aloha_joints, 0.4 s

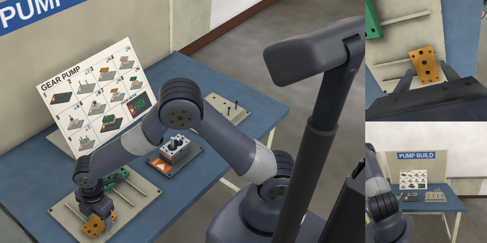R joints -43 50 79 0 51 -53, 427 347 36, 0 0 -100, -99 -12 0, 73. Torso joints 535. Base. Camera -222 700 1081, 49 -55 -67, -74 -68 2
[-0.758, 0.881, 1.370, -0.004, 0.890, -0.927, 0.66, 0.535, 0.000, 0.000, 0.000]

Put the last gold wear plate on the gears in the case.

[-0.758, 0.890, 1.373, -0.004, 0.876, -0.926, 0.66, 0.535, 0.000, 0.000, 0.000]
